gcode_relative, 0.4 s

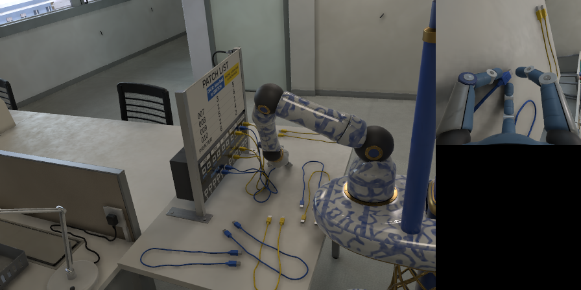R 448 -334 20, 10 -78 -62, -83 -41 38, 27, tips 0 -20 146, 20 12 146, -18 12 146. Base. Camera -5 1121 938, 41 -78 -47, -91 -40 -12

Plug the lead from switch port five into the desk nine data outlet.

G91 G1 X-0.2 Y1.8 Z-2.5 A0.0 B0.0 C0.0 S0.0
M100 (thumb) 0.0 15.6 -6.5
M100 (index) -16.7 -9.1 -8.6
M100 (middle) 18.9 -11.2 -9.5
